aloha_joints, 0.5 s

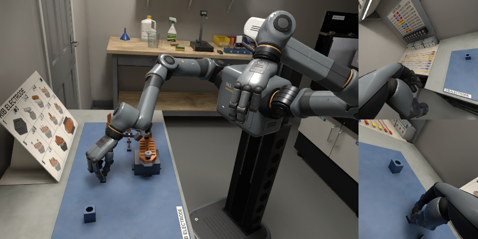R joints 99 26 -104 66 79 -44 62, 742 36 41, 0 0 -100, 98 18 0, 0, tips 16 38 124, 24 56 126, 6 44 75, -13 40 66. L joints 139 106 -100 121 92 -97 64, 473 355 375, -1 0 -100, -88 -47 1, 35, tips 17 -21 124, 26 -72 125, 6 -72 124, -13 -40 67. Torso joints 584. Base. Camera 938 779 650, -49 -74 -45, -85 51 9
[2.425, 1.846, -1.743, 2.106, 1.613, -1.698, 1.121, 0.36, 0.017, -0.021, 0.124, 0.026, -0.072, 0.125, 0.006, -0.072, 0.124, -0.013, -0.040, 0.067, 1.723, 0.445, -1.818, 1.144, 1.381, -0.776, 1.086, 0.00, 0.016, 0.038, 0.124, 0.024, 0.056, 0.126, 0.006, 0.044, 0.075, -0.013, 0.040, 0.066, 0.584, 0.000, 0.000, 0.000]

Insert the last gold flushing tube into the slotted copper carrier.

[2.426, 1.845, -1.742, 2.103, 1.614, -1.699, 1.119, 0.36, 0.017, -0.021, 0.123, 0.026, -0.072, 0.125, 0.006, -0.072, 0.124, -0.013, -0.040, 0.067, 1.743, 0.447, -1.836, 1.148, 1.407, -0.770, 1.083, 0.00, 0.017, 0.044, 0.122, 0.024, 0.052, 0.123, 0.006, 0.044, 0.071, -0.013, 0.040, 0.063, 0.583, 0.000, 0.000, 0.000]
